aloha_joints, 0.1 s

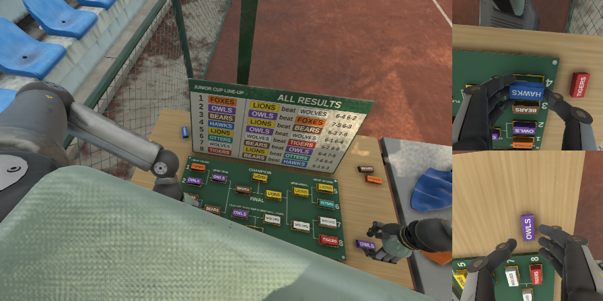R joints 78 75 -123 108 -47 -15 -71, 340 -429 62, -1 1 -100, -99 -16 1, 36, tips 0 -28 145, 23 26 147, 0 26 147, -23 26 147. L joints 59 53 -118 131 -57 -48 77, 213 225 59, 0 0 -100, -17 99 0, 54, tips 0 35 145, 23 -29 146, 0 -37 147, -23 -29 146. Torso joints 929. Base. Head 20 60. Camera 116 21 798, 46 17 -87, 34 -94 0
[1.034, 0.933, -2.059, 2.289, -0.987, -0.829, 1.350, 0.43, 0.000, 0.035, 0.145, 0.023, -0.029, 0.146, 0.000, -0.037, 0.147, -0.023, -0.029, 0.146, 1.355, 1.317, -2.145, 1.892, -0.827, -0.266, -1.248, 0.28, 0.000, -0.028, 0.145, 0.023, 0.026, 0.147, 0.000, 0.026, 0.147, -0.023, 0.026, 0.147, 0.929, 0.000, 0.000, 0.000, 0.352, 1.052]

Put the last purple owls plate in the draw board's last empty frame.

[1.034, 0.933, -2.059, 2.290, -0.987, -0.830, 1.350, 0.31, 0.000, 0.031, 0.144, 0.023, -0.029, 0.146, 0.000, -0.029, 0.146, -0.023, -0.030, 0.146, 1.347, 1.321, -2.145, 1.872, -0.816, -0.257, -1.270, 0.28, 0.000, -0.027, 0.145, 0.023, 0.026, 0.147, 0.000, 0.026, 0.147, -0.023, 0.026, 0.147, 0.929, 0.000, 0.000, 0.000, 0.350, 1.050]
